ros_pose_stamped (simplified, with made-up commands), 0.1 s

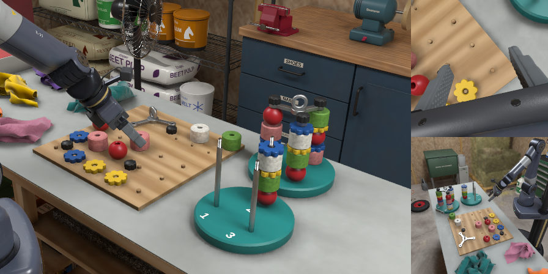R 432 115 168, 61 -3 -79, -3 -100 1, 74. Base. Camera 49 -909 719, 43 78 -45, 88 -47 4
pose: {position: {x: 0.4319, y: 0.1147, z: 0.1684}, orientation: {x: 0.947, y: -0.012, z: 0.320, w: 0.010}}
gripper: {position: 0.0742}
base: {forward: 0.0000, left: 0.0000, turn_left: 0.000}

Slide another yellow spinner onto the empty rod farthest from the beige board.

pose: {position: {x: 0.4035, y: 0.1431, z: 0.1381}, orientation: {x: 0.948, y: -0.026, z: 0.316, w: 0.010}}
base: {forward: -0.0001, left: 0.0001, turn_left: 0.000}
